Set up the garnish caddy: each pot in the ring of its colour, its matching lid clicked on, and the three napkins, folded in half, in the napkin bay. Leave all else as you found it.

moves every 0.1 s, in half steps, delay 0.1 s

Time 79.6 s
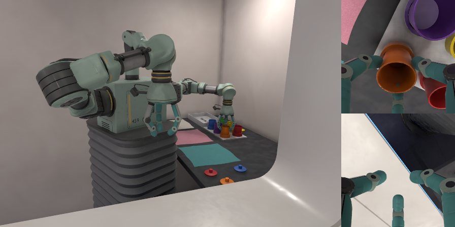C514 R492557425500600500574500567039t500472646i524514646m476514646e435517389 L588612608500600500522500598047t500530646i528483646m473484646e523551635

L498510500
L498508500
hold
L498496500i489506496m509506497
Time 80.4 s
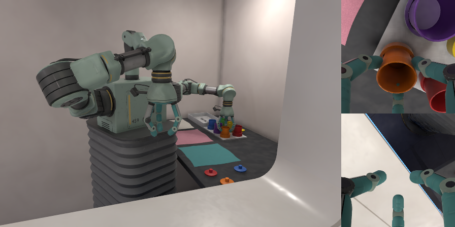C514 R492557425500600500574500567039t500472646i524514646m476514646e435517389 L588614608499600500522500598047t500530646i528483646m473484646e523552635

hold
L496498501t500495498i493504498m506503498
Lt500499500i499501500m501501500
Lt500501500i501499500m499499500
Lt500502500i502499500m498499500
Lt500504500i503498500m497498500
Lt500508500i506497500m495497500
Lt500510500i507496500m493496500
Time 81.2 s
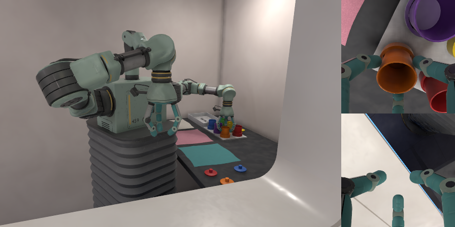C514 R492557425500600500574500567039t500472646i524514646m476514646e435517389 L588614608499600500522500598052t500533647i530482646m470483646e523552635

Li505498500
hold
hold
hold
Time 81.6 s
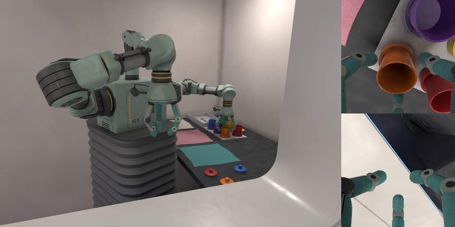C514 R492557425500600500574500567039t500472646i524514646m476514646e435517389 L588614608500600500522500598068t500543647i536479646m464479646e523552635

hold
L498484500
L498468500
L496446499
L495432493
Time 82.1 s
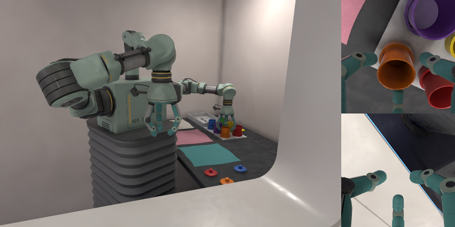C514 R492557425500600500574500567039t500472646i524514646m476514646e435517389 L588611609500600500522500598069t500543647i536479646m463479646e523551635

L494426471500502500500
L494430442500504500500
L493450412500506500500e539494490
L492474392500506500500
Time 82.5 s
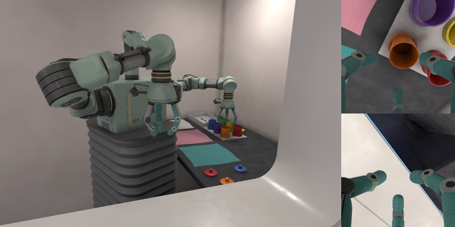C514 R492557425500600500574500567039t500472646i524514646m476514646e435517389 L588600603500600501523500597069t500543647i536479646m463479646e524545635

L491490382498508500500
L490498380498508500500
L488500378498508500500
L488500378500508500500
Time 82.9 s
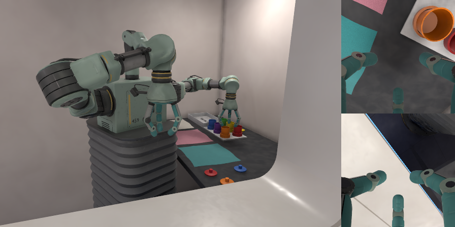C514 R492557425500600500574500567039t500472646i524514646m476514646e435517389 L587598584500600500527500596069t500543647i536479646m463479646e534546632

L490500378500508500500
L490498378500508500500
L490498378498508500500
L490498378498508498500
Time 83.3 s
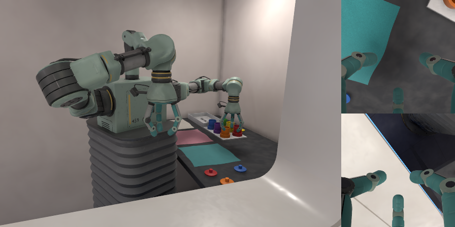C514 R492557425500600500574500567039t500472646i524514646m476514646e435517389 L585599563500600501531499595069t500543647i536479646m463479646e548547625

L490500378498508498500
L488500378500508498500
L488500376500510500500
L488500376500510500500
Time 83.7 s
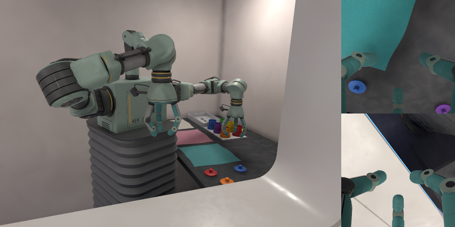C514 R492557425500600500574500567039t500472646i524514646m476514646e435517389 L584599543500600500536499593069t500543647i536479646m463479646e563546613

L490500378498508500500
L490500378498508500500
L490498378498508500500e567492381
L490500378498508500500e561490380
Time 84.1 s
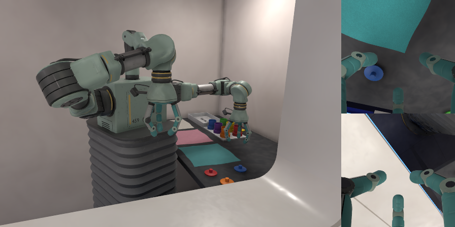C514 R492557425500600500574500567039t500472646i524514646m476514646e435517389 L582600523500600500540500591069t500543647i536479646m463479646e578545595

L490510380500508498500
L490522388500508498500
L491542414
L494556444498504500500
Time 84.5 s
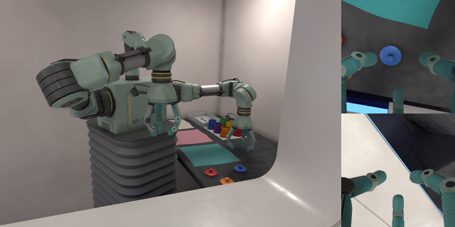C514 R492557425500600500574500567039t500472646i524514646m476514646e435517389 L581602503500600501545499589069t500543647i536479646m463479646e587544575

L496558474
L497548490
L496528499
hold
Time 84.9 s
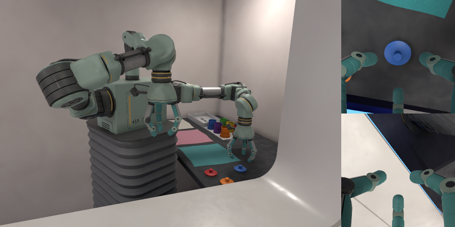C514 R492557425500600500574500567039t500472646i524514646m476514646e435517389 L581612498500600500546500589069t500543647i536479646m463479646e589548568

L498502500
hold
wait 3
L496504501t500496500i497502501m503502501
L496510501t500488500i490506501m510506501
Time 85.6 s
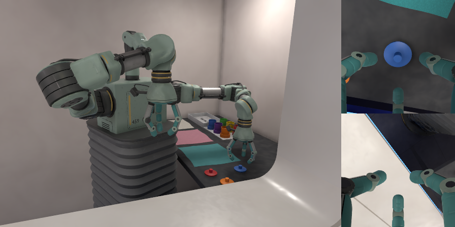C514 R492557425500600500574500567039t500472646i524514646m476514646e435517389 L581613498500600500546500589069t500543647i536479646m463479646e589549568

L496516503t500488500i490506500
L496516503t500488500i489506500m511506500
L496518503t500497499i498501499m503501499
L496518503t500495499i494504498m507503498
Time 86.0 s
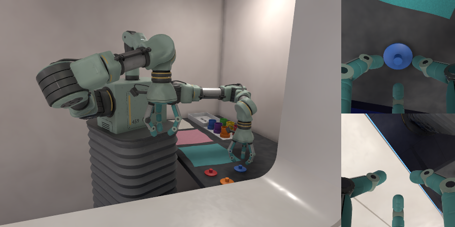C514 R492557425500600500574500567039t500472646i524514646m476514646e435517389 L581615498500600500546500589046t500531647i527484647m473485647e589550568

L496518503500502500500t500497500i497502500m503502500
L496518501m503502500
L498516500t500496501i497501501m503502501
L498516500t500498499i498501499m502501499
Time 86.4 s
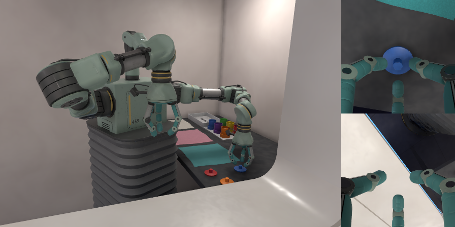C514 R492557425500600500574500567039t500472646i524514646m476514646e435517389 L580619498500600500546500589036t500526646i523487646m477487646e589552568

Lt500495498i493504497m507504497
Lt500498499i498501499m502501499
L496500501t500496499i495503499m505503499
Lt500494499i493504498m507504498
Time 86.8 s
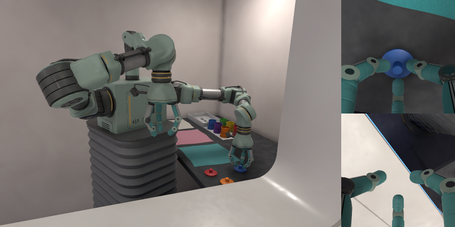C514 R492557425500600500574500567039t500472646i524514646m476514646e435517389 L581621498500600500546500589026t500522645i518490645m482490645e589553568

Lt500493498i492505497m508505497
Lt500503502i504498502m496498502
L498498500t500506502m493496503
L498500500
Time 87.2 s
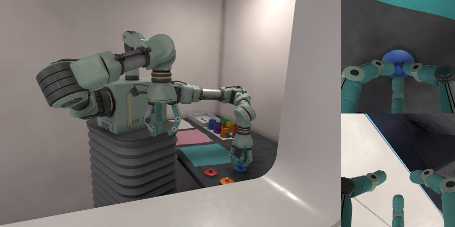C514 R492557425500600500574500567039t500472646i524514646m476514646e435517389 L580621498500600500546500589014t500517644i513493643m488493643e589553568

hold
L498502500
L498502500
L498504500
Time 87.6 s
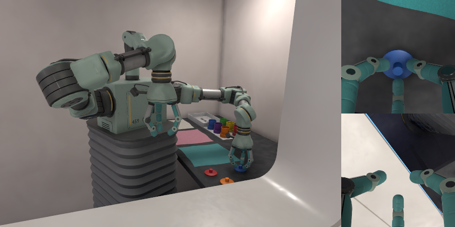C514 R492557425500600500574500567039t500472646i524514646m476514646e435517389 L580622498500600500546500589029t500523646i520489646m481489646e589553568

L498504500
L498504500
hold
L498502500
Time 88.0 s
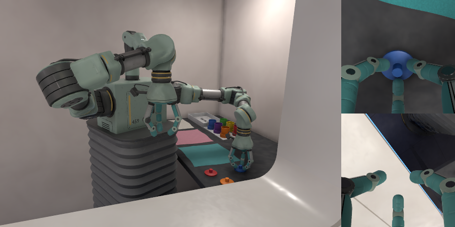C514 R492557425500600500574500567039t500472646i524514646m476514646e435517389 L581623498500600500546500589029t500523646i520489646m481489646e589554568

L498504500502498500500
L498498500500500500500
hold
L498496500500500500500
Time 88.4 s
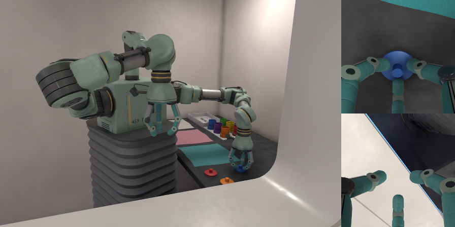C514 R492557425500600500574500567039t500472646i524514646m476514646e435517389 L581623498500600500546500589029t500523646i520489646m481489646e589554568

Li501499501m499499501
hold
L496498501
L496498501i500499500
Lt500499500i498500500m502501500
Lt500496501i495502500m505503500
Li495503500
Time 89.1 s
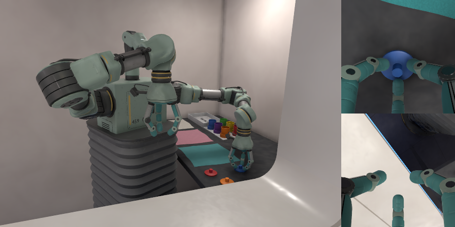C514 R492557425500600500574500567039t500472646i524514646m476514646e435517389 L581623498500600500546500589030t500523646i520488647m480489647e589554568

Lt500495500i495503500m505503500
Lt500494500i495503500m505503500
Lt500494500i495503500m505503500
Lt500494500i495503500m505503500
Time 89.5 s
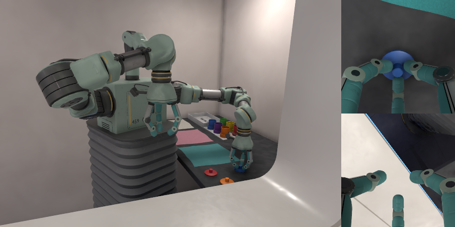C514 R492557425500600500574500567039t500472646i524514646m476514646e435517389 L581623498500600500546500589018t500517647i515491647m485492647e589554568

Lt500499499i499501499m506503499
Lt500497498i497502498m503501498
Lt500492496i491506495m509505495
Lt500487494i484509491m513508491
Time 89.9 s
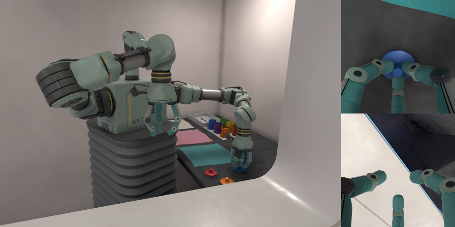C514 R492557425500600500574500567039t500472646i524514646m476514646e435517389 L581623498500600500546500589013t500515647i513492647m489493647e589554568

Lt500485493i482511489m516510490
hold
Lm516509490
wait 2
L498484500
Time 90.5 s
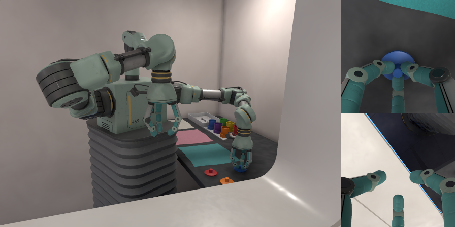C514 R492557425500600500574500567039t500472646i524514646m476514646e435517389 L581623498500600500546500589010t500513646i512492647m489494646e589554568

L498468500
L496444501
L496424503
L496402515
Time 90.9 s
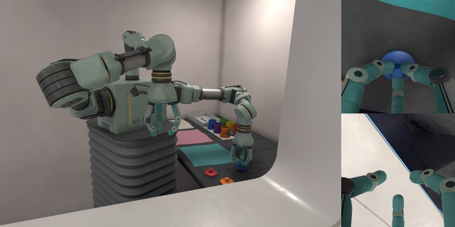C514 R492557425500600500574500567039t500472646i524514646m476514646e435517389 L581618498500600500546500589010t500513646i512492647m489494646e589552568

L494390531500498500500
L493398560500496500500
L491420588
L492448610502494500500
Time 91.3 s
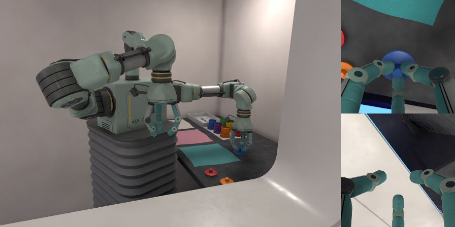C514 R492557425500600500574500567039t500472646i524514646m476514646e435517389 L580601504500600500545500589010t500513646i512492647m489494646e588546573

L492472623502494500500
L491488629502494500500
L491494631500494500500
L489496631500494500500
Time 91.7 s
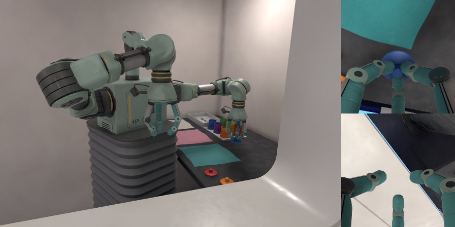C514 R492557425500600500574500567039t500472646i524514646m476514646e435517389 L580597524500600500542500591010t500513646i512492647m489494646e580545592

L489496631500492500500
L489498631e400518604
L489498631502494500500e393520597
L491498631502494500500
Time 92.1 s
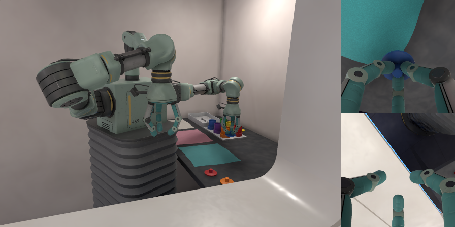C514 R492557425500600500574500567039t500472646i524514646m476514646e435517389 L579597546500600500539500592010t500513646i512492647m489494646e564547612

L491496629502492500500
L491496631502492500500
L491496631500492500500
L489496631500494500500e388494549
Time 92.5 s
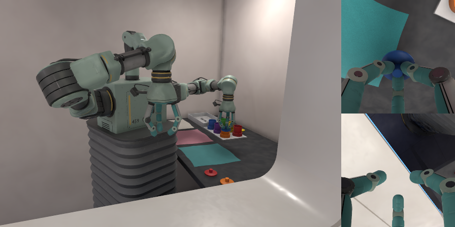C514 R492557425500600500574500567039t500472646i524514646m476514646e435517389 L578597568500600500535500594010t500513646i512492647m489494646e545549626

L489496631500494500500e391490542
L489498631502494500500e398490533
L491498631502494500500
L491496631502494498500
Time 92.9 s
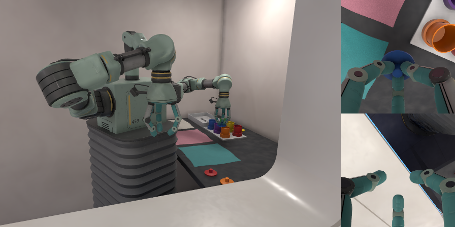C514 R492557425500600500574500567039t500472646i524514646m476514646e435517389 L577597590500600500531501595010t500513646i512492647m489494646e526548635

L491496631502494498500
L489496631502492500500
L489496631e446482506
L491496631500494500500e456488504
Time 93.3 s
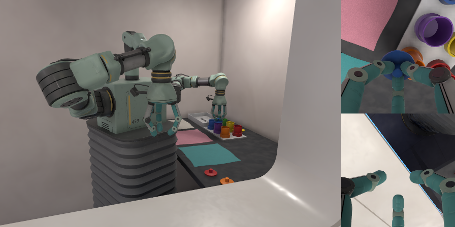C514 R492557425500600500574500567039t500472646i524514646m476514646e435517389 L576597611500600500528500596010t500513646i512492647m489494646e512545637

L491498631500494498500
L491498631502492498500
L489500629502492500500
L491502617502494500500
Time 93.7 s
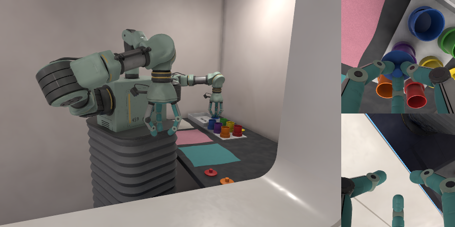C514 R492557425500600500574500567039t500472646i524514646m476514646e435517389 L575597633500600499524500597010t500513646i512492647m489494646e505542638

L490506598502496500500
L494516568
L496524539502498500500e502518500
L496520517e502520500
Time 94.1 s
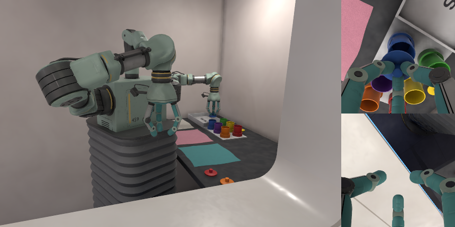C514 R492557425500600500574500567039t500472646i524514646m476514646e435517389 L574599648500600500522500598010t500513646i512492647m489494646e505540638

L497512507
hold
hold
hold
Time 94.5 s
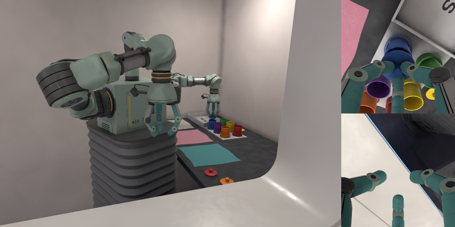C514 R492557425500600500574500567039t500472646i524514646m476514646e435518389 L574601650500600500521500598010t500513646i512492647m489494646e505543638

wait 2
L498502500
L498504500
L498506500
L498506500
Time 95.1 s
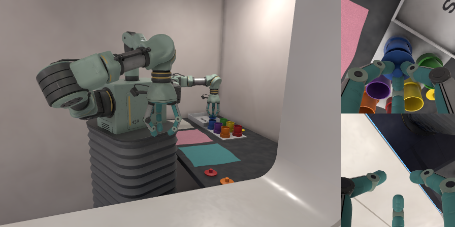C514 R492557425500600500574500567039t500472646i524514646m476514646e435518389 L575602650500600500521500598010t500513646i512492647m489494646e505543638

L498504500i483512489m517508490
L498504500
L498504500
L496506501
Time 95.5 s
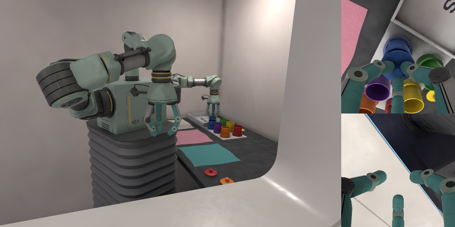C514 R492557425500600500574500567039t500472646i524514646m476514646e435518389 L575603650500600500521500598010t500513646i512493647m490494646e505544638

L496506501
L496506501
L498506498
L498506498
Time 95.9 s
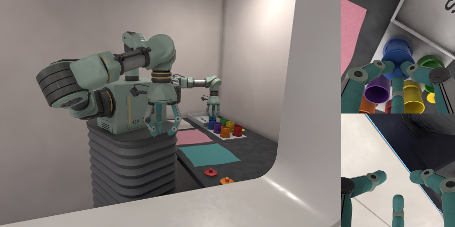C514 R492557425500600500574500567039t500472646i524514646m476514646e435518389 L575604650500600500521500598010t500513646i512493647m490493646e505545638

L498506500
L498506500
L498504500
L498504500
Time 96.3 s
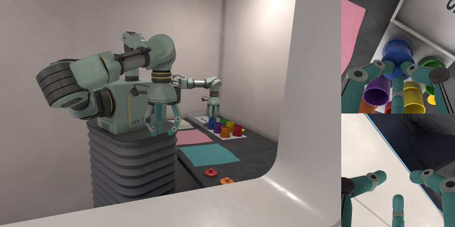C514 R492557425500600500574500567039t500472646i524514646m476514646e435518389 L575606650500600500521500598010t500513646i512493647m490494646e505546638

L498498500
hold
hold
hold
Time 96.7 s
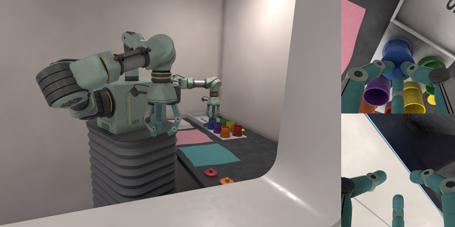C514 R492557425500600500574500567039t500472646i524514646m476514646e435518389 L575606650500600500521500598010t500513646i512493647m490493646e505546638

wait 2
L496500501
L496504501
L496510501
L496512501t501487493m516509490
L496514501
L498516500
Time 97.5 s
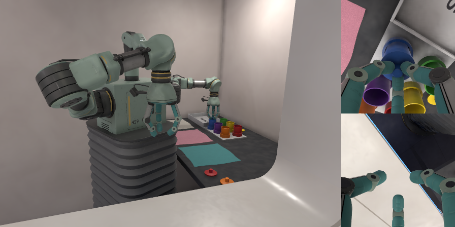C514 R492557425500600500574500567039t500472646i524514646m476514646e435518389 L575606650500600501521499598010t500513646i512493646m490494646e505546638

hold
hold
L498516502i483510490m516509490
L498518502
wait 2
L498506502
L498508502
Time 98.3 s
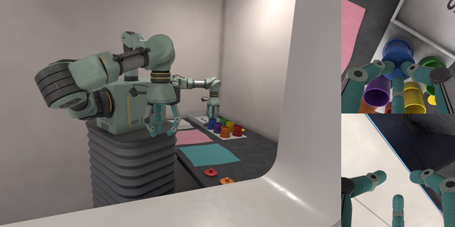C514 R492557425500600500574500567039t500472646i524514646m476514646e435518389 L575606650501600501521499598010t500513646i512493646m490494646e505546638

L498506502
L498502500
hold
hold
hold
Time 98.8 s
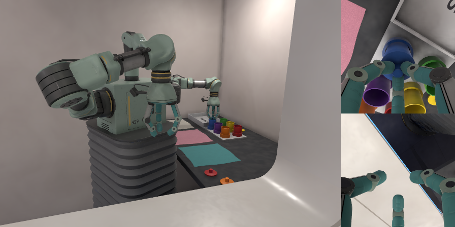C514 R492557425500600500574500567039t500472646i524514646m476514646e435518389 L575606650500600501521499598010t500513646i512493646m490494646e505546638

L496498501
L496492501
L498486500
L498482500
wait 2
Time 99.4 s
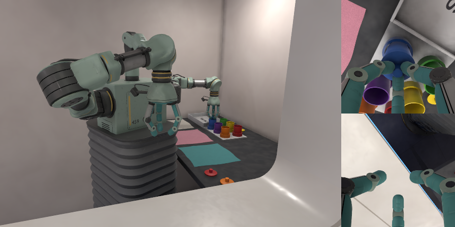C514 R493557425500600500574500567039t500472646i524514646m476514646e435518389 L575605650500600500521500598010t500513646i512493646m490494646e505545638

L496494501
hold
hold
L498502500
L498506500
